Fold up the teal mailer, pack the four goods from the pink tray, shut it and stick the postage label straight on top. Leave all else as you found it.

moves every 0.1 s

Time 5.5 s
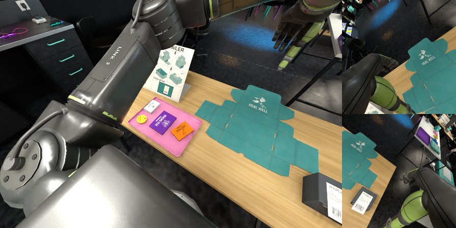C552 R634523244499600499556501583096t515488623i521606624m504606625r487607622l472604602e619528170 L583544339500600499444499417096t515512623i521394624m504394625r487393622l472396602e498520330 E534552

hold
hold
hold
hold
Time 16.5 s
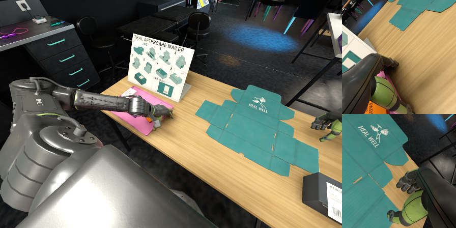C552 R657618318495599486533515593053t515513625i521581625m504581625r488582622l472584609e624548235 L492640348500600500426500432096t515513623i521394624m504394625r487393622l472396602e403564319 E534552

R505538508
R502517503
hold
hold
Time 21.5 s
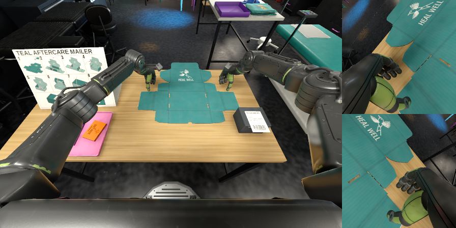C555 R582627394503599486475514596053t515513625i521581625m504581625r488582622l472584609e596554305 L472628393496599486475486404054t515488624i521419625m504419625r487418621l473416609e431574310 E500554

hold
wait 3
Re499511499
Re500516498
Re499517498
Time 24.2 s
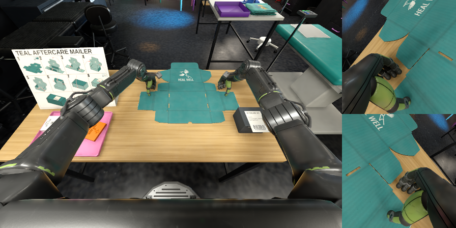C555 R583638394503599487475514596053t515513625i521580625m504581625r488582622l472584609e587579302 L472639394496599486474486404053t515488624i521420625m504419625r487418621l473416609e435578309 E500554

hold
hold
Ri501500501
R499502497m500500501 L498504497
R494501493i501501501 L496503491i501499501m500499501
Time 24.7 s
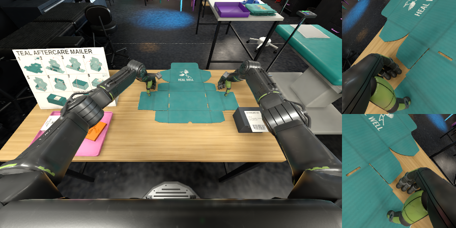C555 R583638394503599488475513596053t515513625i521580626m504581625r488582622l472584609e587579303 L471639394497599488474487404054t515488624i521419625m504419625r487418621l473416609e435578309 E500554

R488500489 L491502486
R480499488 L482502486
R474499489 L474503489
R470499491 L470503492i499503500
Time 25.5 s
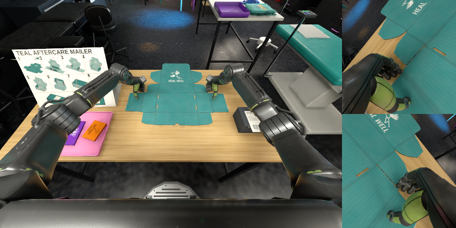C555 R561638387503599487475514596053t515513625i521581626m504581626r488582622l472584609e588587298 L453639388497599488474487404054t515488624i521419626m504418626r487418621l473416609e417580302 E500554

R474499486500500500500i501501499 L475503485
R484499490 L484503489i499501500
L493503493
R500499499 Li499502500m501500501
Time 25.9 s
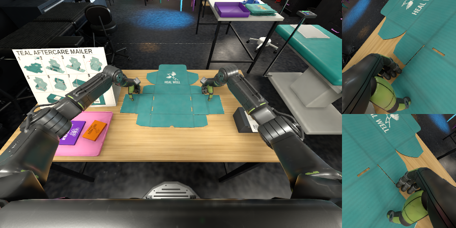C555 R556638384504599487475514596054t515513625i522581625m504581626r488582622l472584609e588590297 L448639385497599488474488404055t515488624i521418626m503418625r487418621l473416609e411581299 E500554

Ri499500501
B499500500
Ri499500500 B491500500
B478500499
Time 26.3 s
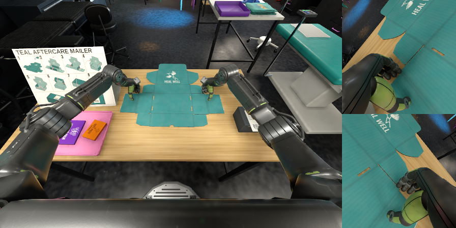C555 R556638384503599487475514596054t515513625i521582625m504581626r488582622l472584609e588589296 L448639384497599488474488404056t515488624i520416625m504418625r487418621l473416609e411580298 E500554

Ri500499500 Li500504500 B469500498
Ri500498500m500500499 B472500498
L499503494i500506500 B484500499
Li500503500
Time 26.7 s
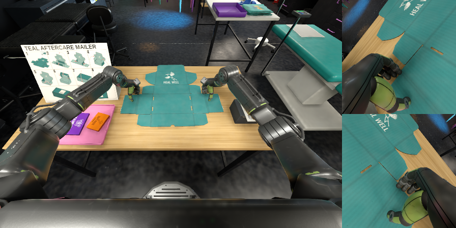C554 R556637386503599488475513596053t515513625i521581625m504581625r488582622l472584609e588590300 L448639386496599488474487404053t515488624i520421625m504418626r487418621l473416609e411581302 E500554

hold
L500504504499500500500i501499500
Li501495500
Ri500507501 Li501492501m499495501
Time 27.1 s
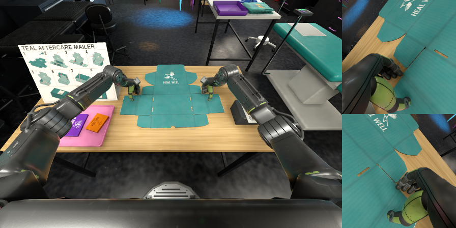C555 R556638384503599487475513596052t515513625i521577625m504581625r488582622l472584609e588589297 L448639385497599487474487404050t515488624i521424625m505421625r487418621l473416609e411581299 E500554

Ri500507501 Li500491501m499495501
L499502498i500492501m499496501
Ri500505500 Lm499496501
Ri500506500 Li500492500
R500499498500500500500 L500500498500500500500i500492500
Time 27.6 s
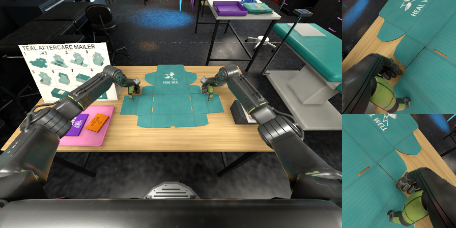C554 R556637385503599487475513596053t515513625i521580625m504581625r488582622l472584609e588590297 L448639385497599487474487404053t515488624i521421625m503419625r487418621l473416609e411581300 E500554

R499499485 L499500484i500492500m500497501
R499500469 L498500468
R499500459 L497501457
R499500457i501497500 L498501454499499500500i501502500m501501500
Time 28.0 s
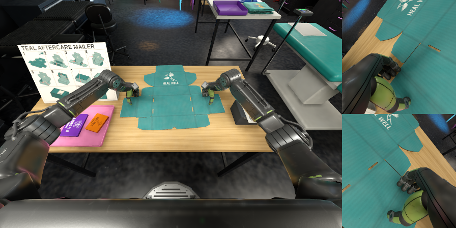C555 R555637374503599488474513596056t515513625i521586625m504581625r488582622l472584609e595594289 L447638374497599489474488404059t515488624i521412625m503415626r487418621l473416609e402582292 E500554

R499500459i501496500 L498501455i501504500m501502500
R498500461499499500500i500496500 L497502456i500505500
R498500461 L497502457i500506500m500502499
R498499460i500498500 L497502456i500506500
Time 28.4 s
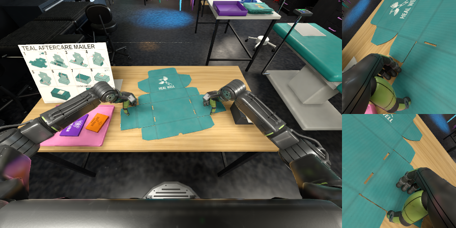C555 R555637357503599487474513596054t515513625i521582625m504581625r488582622l472584609e604597279 L447638357497599489475489404057t515488624i521415625m504417626r487418621l473416609e392583281 E500554

R498499460 L497502455i500506501m500501500e480493477
R498499463i500499500 L497501457498499500500
R499499476 L498501471i499504500
R500500491500499500500
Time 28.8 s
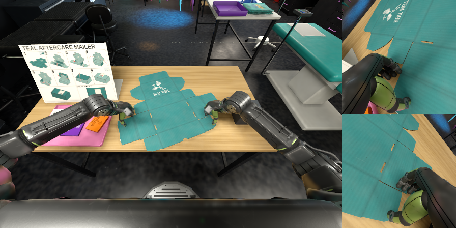C554 R554637343503599487474513596053t515513625i521581625m504581625r488582622l472584609e610598270 L446638342498599489475489404054t515488624i521419626m504418625r487418621l473416609e385581273 E500554

R500500499
Li500502500
R500498501i500501500
R498490513
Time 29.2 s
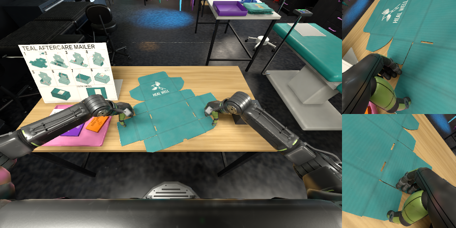C555 R554637343503599487473513595053t515513625i521580625m504581625r488582622l472584609e610598270 L446639342498599488475488404053t515488624i521421625m504419625r487418621l473416609e385581272 E500554

R495482528 Li500500501
R492485540499501500500
R491493548 Li500499500
R491498551 L499497499499497501500
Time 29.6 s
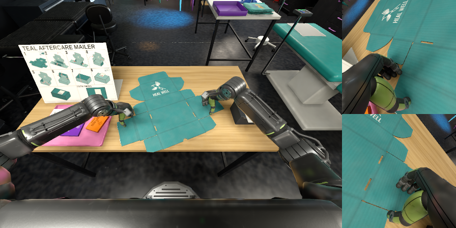C555 R551633359503599486474514595054t515513625i521581625m504581625r488582622l472584609e601596283 L446638342498599488475488404053t515488624i521421626m504419625r487418621l473416609e385581273 E500554

R492498551 L499493502499493501500
R492499550 L501493504500488500500
R492502548 L503496504500485500500i500499500
R495512532501501499500 L504500503499483500500
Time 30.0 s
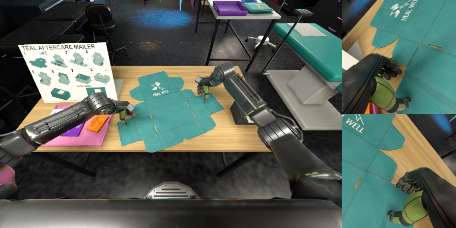C555 R548633381503599486474515595054t515513625i521581625m504581625r488582622l472584609e586590297 L446637343499599487491487401054t515488624i521419625m504419625r487418621l473416609e387582274 E500554

R498521513 L504501504499483500500
R500517502 L503505503500486500500
R501507499 L503509502500491501500
L502507501500495501500
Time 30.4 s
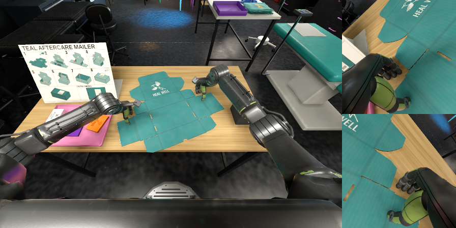C555 R547638385504599487474514596053t515513625i521580625m504581625r488582622l472584609e582591299 L447639345502599487512487402053t515488624i521420625m504420625r487418621l473416609e391586277 E500554

R501503499 L501507499
hold
L500506498498501500500i501496500
Li501495500m500497500
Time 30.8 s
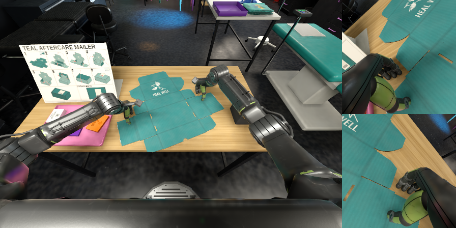C554 R547638386503599487475513596053t515513625i521580625m504581625r488582622l472584609e582591300 L447639346502599488514488402051t515488624i520422625m504421625r487418621l473416609e392587278 E500554

R501503497i499502501 Li501494501m500496501
R501502491i499503501 L503505495i501493501
R502502482 L506504493m499495501
R506503474e522508484 L509503493498502500500i501493501
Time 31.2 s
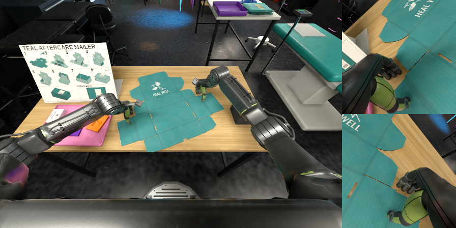C554 R547638383504599488475513596055t515513625i520584626m504581625r488582622l472584609e585592297 L448639345502599488514488402054t515488624i521420625m504418625r487418621l473416609e392587278 E500554

R511503468i501498500 L510503492498504500500m500497501
R514503465i501497500 L507503492498507500500
R514503464i501495500 L504503493498509500500m501500501
R512503464 L502503493498511500500i502501500
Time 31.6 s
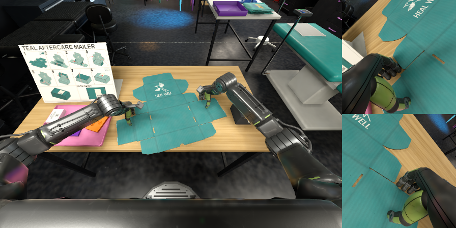C555 R551638369503599488475512596055t515513625i521584626m504581625r488582622l472584609e596595288 L450638344501599488506488401058t515488624i521414626m504416626r487418621l473416609e391586277 E500554

R511503464i500494500 L502503493498511500500i502502500m501502500
R510503463i500495499 L501504493498511500500i501503500
R509503463i500495499 L501503494498511500500i500504500m500502500
R507502465 L501503493498511500500i500505500m500502500
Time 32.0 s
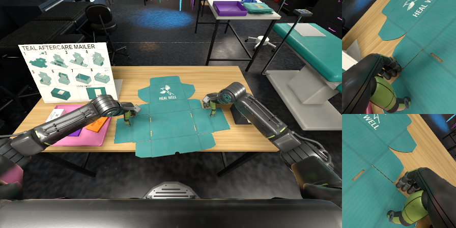C555 R555638355503599488475513596053t515513625i521581625m504581625r488582622l472584609e605597277 L450638342499599488492487401057t515488624i522414626m504417626r487418621l473416609e389585276 E500554

R506502468 L501503494499511500500i500506500
R505502469i499498500 L501503494499511500500
R504501471 L501503494498510500500i499505500
R502501480 L500503495498507500500
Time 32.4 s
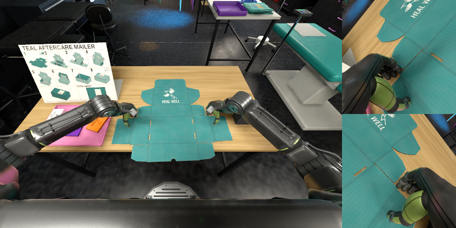C555 R556638343503599487474513596053t515513625i521580625m504581625r488582622l472584609e611597269 L450638341497599488477487403055t515488624i521418626m504419625r487418621l473416609e387583275 E500554

hold
Li500504500
Ri501499501 L500503497499501501500
Ri501500501
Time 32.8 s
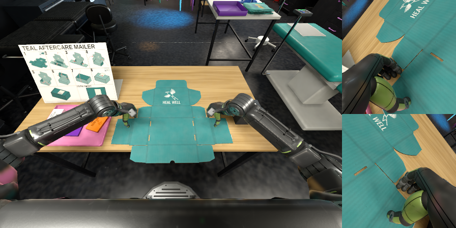C555 R556638341503599487474514596053t515513625i520579625m504581625r488582622l472584609e612597268 L450638341497599488475487404054t515488624i521419626m504419625r487418621l473416609e387583274 E500554

R501502497
Ri500501500
R501502493i500501500 L499503494e498497500
R501502490i500501500 L500503491i501503499
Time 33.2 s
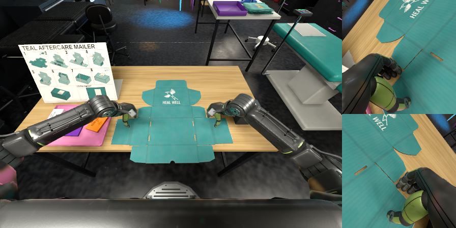C555 R557638340503599487475513596054t515513625i521581625m504581625r488582622l472584609e612596267 L450638340497599488475488404054t515488624i521419625m504419625r487418621l473416609e387582274 E500554

R501502487i501500500 L500503489i501502499
R500502487499501500500 L500503489498501500500
R500502491 L500503491
R500502495499500499500 Li500499501
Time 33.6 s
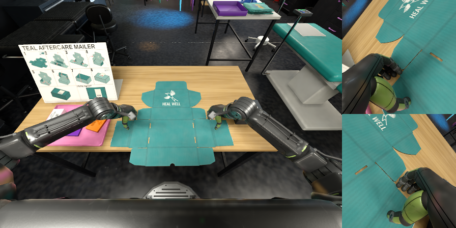C554 R557638337503599487475513596054t515513625i521582625m504581625r488582622l472584609e614596265 L451638338497599488474487404054t515488624i522421625m504418625r487418621l473416609e386582273 E500554

R501502497 Li499498501
Ri500497501
R500501497t500504500i500494500m500496501r500495500l500495500 L499501497499501500500m500501500
R495489495501498501500t500512500i499488500m500489501r500488500l500488500 L495489500500504500500i500498500
R489476493503495502500i499488500m500488501r500488500l500488500 L491476505501508499500i500498500
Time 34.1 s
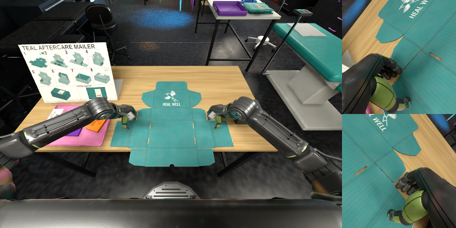C555 R556638337503599487475513596049t515515625i521579626m504579625r488579622l472580609e614596265 L450638337497599487473487405054t515488624i521419625m504419625r487418621l473416609e385581273 E500554

R480477487506491503500t500511500i500501500m500487500r500488500l500488500 L487477507503512497500i500499500
R472490480508487504500t500511500m500487500r500488500l500488500 L482490505504515496500
R468498475508486504500t500511500r500489500l500489500 L480497506505517495500
R468498475509486505500t500504500m500493500r500495500l501494500 L481498507505518495500i500501500
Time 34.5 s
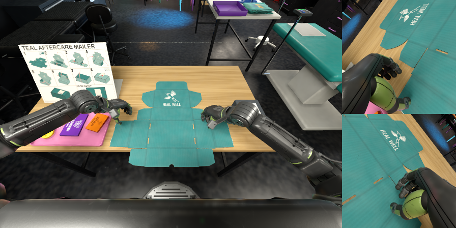C555 R545631329499600498458501591022t515532625i521577626m504560626r487560622l472562609e615596262 L443631341500600493452494412054t515488624i521418625m504419625r487418621l473416609e380574268 E500554

R468499475509486505500t500505500r500497500 L482498509505517495500
R468500475509485505500t501509497i500493499m500497498r500502500l500503500 L482498510505517495500
R469500474509485506500t500503500i500496500m500499500r500499500l500499500 L482498511505517496500
R470500472509486506500i500488500m500500499l500499500 L484498512506517495500
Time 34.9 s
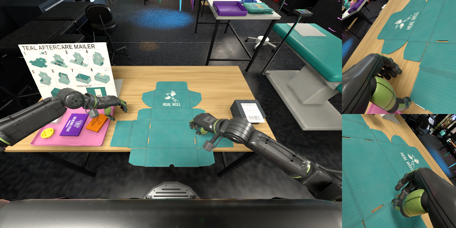C555 R531631319490599511440485579010t516539623i521572625m504556625r487559622l472561609e615600256 L435631346506600499431504427054t515488624i521419625m504419625r487418621l473416609e378572266 E500554

R473501470508486507500t499498501i500489500m500501500 L485498512505518495500
R474503468508486508500i500487500 L486498513505518496500
R476505466508486508500t501511496i500496498m500497499 L487497514505518496500
R477506465507486508500t503524489i499492496m500493497 L488498514505517496500
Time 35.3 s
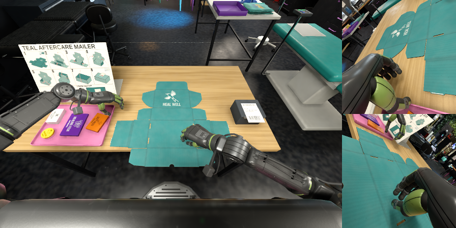C554 R519632306476595520428469562003t515540624i521559625m504556625r487557622l473559609e615602248 L429630352514599504415514448054t515488624i521419625m504419625r487418621l473416609e381575270 E500554

R477506465506486508500t500499500i500499500m500501500 L489498515506517495500
R478506466506487508500t500501500i500495500m500501500 L491498515506517496500
R486503477504491506500t500496502i500497500m500502501 L495498510504511498500
Rt501505499i500496499m500499500 L499498503501504499500
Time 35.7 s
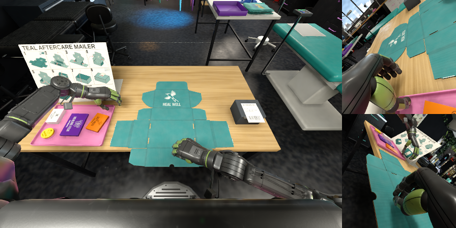C554 R510634294464590522422457546000t516545622i521557624m504555624r487557622l473559609e616602242 L426630358521597507408522468054t515488624i521419625m504419625r487418621l473416609e387579278 E500554

Rt499492502i500500501m500501501
hold
hold
Rt500497501
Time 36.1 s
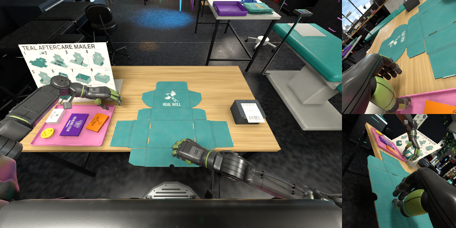C554 R509634293462590522422456545004t515538624i521557625m504556625r487557622l473559609e616602242 L426630358522597507407523470054t515488624i521419625m504419625r487418621l473416609e387579278 E500554

hold
L501498499
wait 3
Lt503498501i500497500m500499500
Lt526486500i501484499m500490502r500497501
Lt548463489i503463491m500467501r499485500l497493498
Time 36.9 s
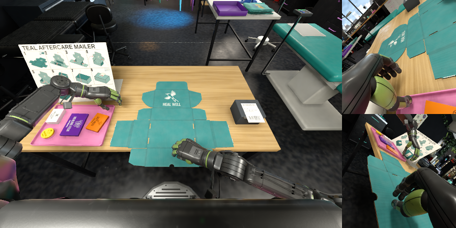C554 R509634293462590522422456545004t515537624i521557625m504556625r487557622l473559609e616602242 L426630358522597507407523470054t518487625i521417625m504418625r487418621l473416609e387579278 E500554

Lt549442471i505449477m500447490r498464495l493481493
Lt523432457m500446477r496450482l490472486
Lt490442460i502481486m500465478l491473481
Lt482468478i501491491r498482488l495482484
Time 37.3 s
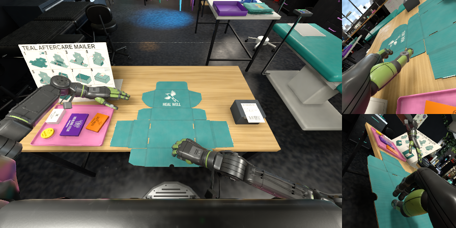C554 R509634293462590522422456545004t515537624i521557625m504556625r487557622l473559609e616602242 L426630358522597507407523470036t570409581i526363603m504353608r483366608l463387595e387579278 E500554

Lt491490493i501494493m501494494r499490491l498490490
Lt494497499r499492492l499496496
R500502499 L501504499
R500507498 L501514500i500499500
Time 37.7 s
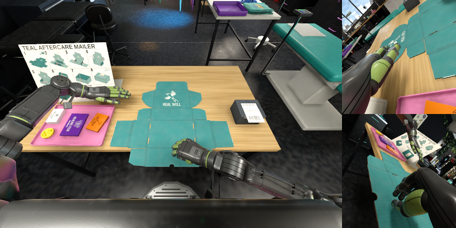C554 R509634293462590522422456545004t515537624i521557625m504556625r487557622l473559609e616602242 L426630358522597507408523470029t557397574i527357597m505347602r482355598l460378585e388579278 E500554

R500511497 L501523500
R500512497 L501525499e507507503
R499511498 L500525499501501501500
R499512498 L500525500
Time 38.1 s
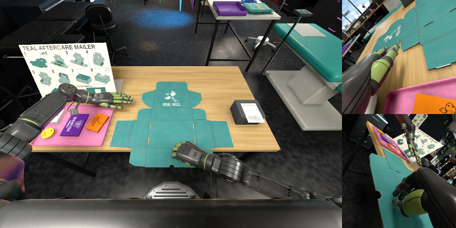C554 R509639293462590522422456545003t515538624i521557625m504556625r487557622l473559609e615603241 L426642358522597507407523470029t555396574i527356597m505347602r482355597l460378585e391583280 E500554

R499511498 L510521503
R500507498t501497501 L529512511500502500500
L544506517500503501500
R501502499500500500500t501496501 L549504519500503501500
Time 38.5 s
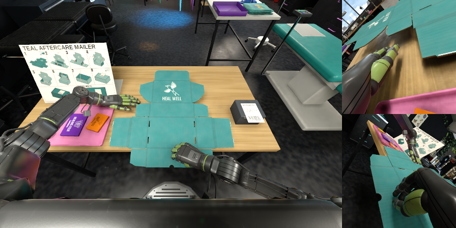C554 R508641293462590522422456545002t514539624i521557625m504556625r488557621l473559609e614604240 L436649363521597506406522473029t555396574i527356597m505347602r482355597l460378585e399587286 E500554

L549503517500503500500
Rt501495501 L549502515501504500500e528501523
L549502512501505500500
Rt501494502 L550501506501506500500
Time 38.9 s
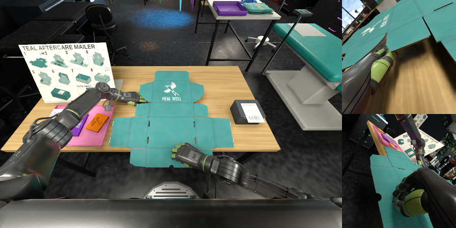C554 R508641292462590523422455545003t515539624i521557625m504556625r488557621l473559609e614604239 L455650369522598505405522478029t555396574i527356597m505347602r482355597l460378585e412588295 E500554

R499494501500501501500 L542499502500506500500
R494477505501504502500 L522498500
R489468512503507504500
R485477520505510506500t500501499
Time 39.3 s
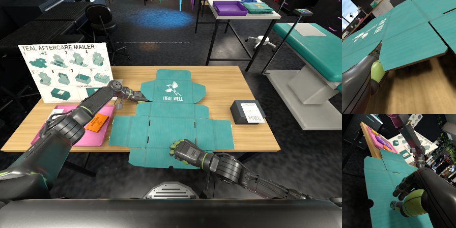C555 R505634295460588526426452548008t516534625i521557625m504556625r488557622l473559609e610607238 L468651370522598504404522484029t555396574i527356597m505347602r482355597l460378585e418589298 E500554

R483489525507512508500t499503499
R483496527507512508500
R484499527507513507500
R484501527507513507500t500501500
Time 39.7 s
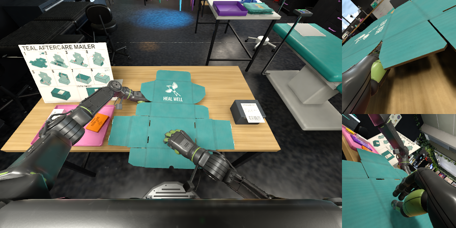C555 R499631306457581540439441554005t515536625i521557625m504556625r488557622l473559609e595618232 L468651370522597504404522484029t555396574i527356597m505347602r482355597l460378585e418589298 E500554

R487506522506511506500
R492513514504507504500
R496519506502503502500
R499522501501501501500
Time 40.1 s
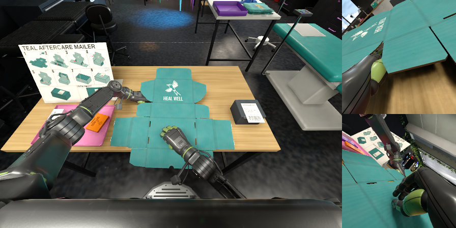C554 R494635315457574551452433557001t515541623i521557625m504556625r488557622l473559609e582623226 L468651370522597504404522483029t555396574i527356597m505347602r482355597l460378585e418589298 E500554

R501521500
R500515500t499490503
Rt499485504
Rt499482505 Lt501500500
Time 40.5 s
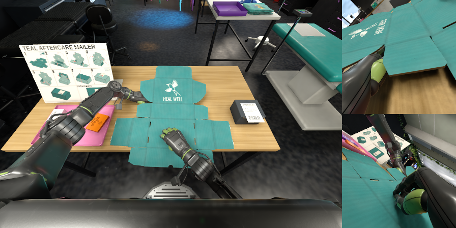C554 R494638316456573553453431556000t516549620i521559626m504556625r488557622l473559609e581623225 L468651370522597504404523484029t555396574i527356597m505347602r482355597l460378585e418589299 E500554

Rt499479506
R500509500t499481506r500497500l500497500 L502493497500503501500
Rt500490504i500496499r500494500l500494500 L503485489500510501500
Rt499487505i500498499r500501500l500501500 L505479482501515501500t501500500
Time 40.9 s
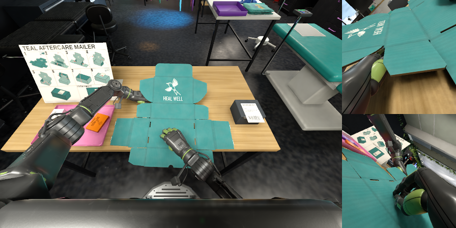C554 R494638315456573553453431556000t516548620i521558626m504556625r487554622l472556610e581623225 L469648368522597502403523490030t556396574i527356597m505347602r482355597l460378585e418588299 E500554

R500509500t499485505r500503500 L506478477500517501500
Rt499482506 L505480474500515501500
Rt499479507 L504485470500511500500t505501498
Rt499477507 L502493467500507500500t507501497e477501485
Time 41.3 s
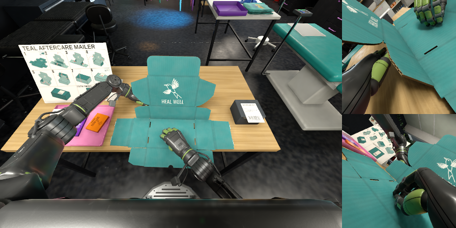C554 R494638315456573553453431556000t516548620i521558625m504556625r487557622l472559609e581623224 L471640358522598498403522509029t550395576i527356597m505347602r482355597l460378585e412587296 E500554

Rt499475507 L501500466e476502482
Rt497475505i500499500 L500506468
Rt497474505 L500509474t505501498
Rt497473505 L500509482t506502499
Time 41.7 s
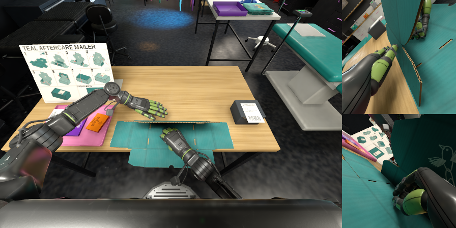C554 R494639316456573553453431556000t516544622i521557625m504556625r487557622l472560609e581623225 L471642346522598498403522512028t553395574i527356597m505347602r482355597l460378585e404588290 E500554

Rt497472505 Lt506502499
Rt497471505 L500502497t507503500
Rt497469505 Lt506503501
Rt496468505 Lt506503501
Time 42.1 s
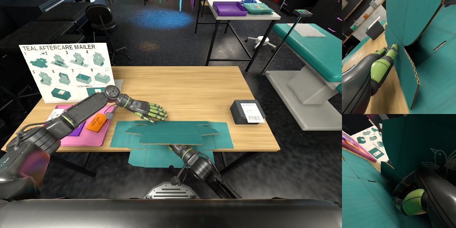C554 R494638316456573553454431556000t516543623i521557625m504556625r487557622l472560609e581623225 L471643344522597497403522512028t554395573i527356597m505347602r482355597l460378585e403589288 E500554

Rt496467504 Lt506503501
Rt496467504 Lt507503501
Rt496466503
Lt506503502
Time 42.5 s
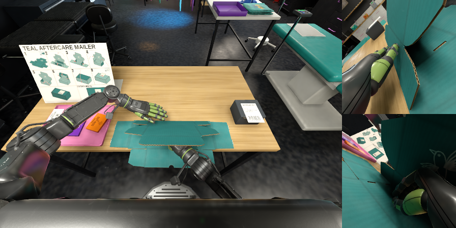C554 R494638316456572553454431556000t516542623i521557625m504556625r487557622l472560609e581623225 L471643344522597497403522512029t555395573i527356597m505347602r482355597l460378585e403589288 E500554

Rt496466503
Rt496465504
hold
Rt495465504
